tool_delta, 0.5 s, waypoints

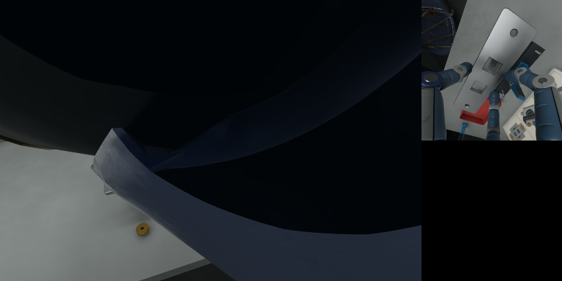R -137 326 350, -1 100 1, -29 -1 96, 48, tips 0 -41 147, 21 17 144, -21 17 144. Camera 492, -5 62 78, 100 8 0

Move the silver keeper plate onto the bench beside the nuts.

R499493608501499500485t500519495i496488497m505487496
